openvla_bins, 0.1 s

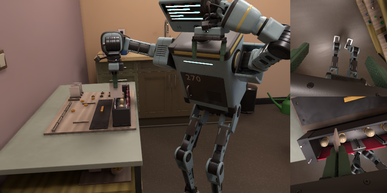R -150 -57 1203, 2 94 35, -7 -34 94, 3. L 259 -162 981, 3 94 34, -78 -20 60, 110. Base. Camera 546, -3 -94 -34

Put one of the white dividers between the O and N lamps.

132 132 126 128 128 128 0 128 128 128 128 128 128 255 128 128 128
